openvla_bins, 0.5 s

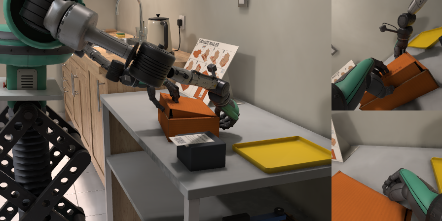R 190 32 1513, -34 58 74, 93 8 36, 0, tips 15 45 123, 22 55 126, 4 50 126, -12 51 122, -27 53 110. L 10 -25 1505, 47 83 31, -87 50 -2, 41, tips 16 -20 124, 21 -76 126, 4 -77 125, -12 -73 122, -27 -74 110. Base. Camera 1249, 0 -96 -26

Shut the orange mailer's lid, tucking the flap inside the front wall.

130 128 127 128 128 128 0 128 121 129 128 133 129 128 133 128 128 133 128 128 132 128 125 134 129 119 115 177 116 127 130 128 128 127 128 128 128 128 128 125 128 128 124 128 128 128 128
